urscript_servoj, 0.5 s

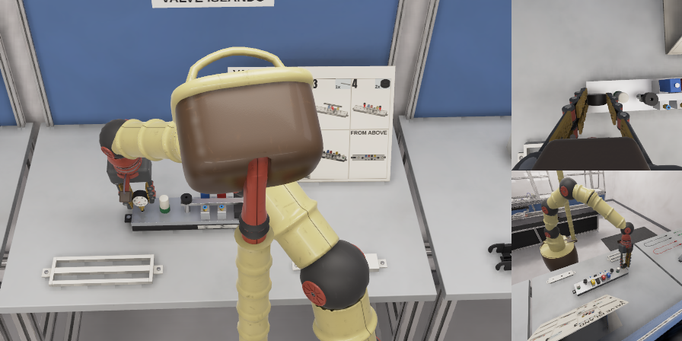R joints -41 17 28 76 -17 49 55, 585 407 84, 28 -5 -96, -6 -100 4, 38. Torso joints 124. Base. Camera -616 262 1386, 69 -8 -72, -10 -99 1
servoj([-0.7224, 0.3044, 0.4955, 1.3213, -0.3012, 0.8561, 0.9581])
rq_move(182)
set_torso([0.124])
set_base([0.000, 0.000, 0.0000])

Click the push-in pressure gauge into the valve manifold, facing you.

servoj([-0.7222, 0.3098, 0.5084, 1.3286, -0.3086, 0.8306, 0.9686])
rq_move(194)
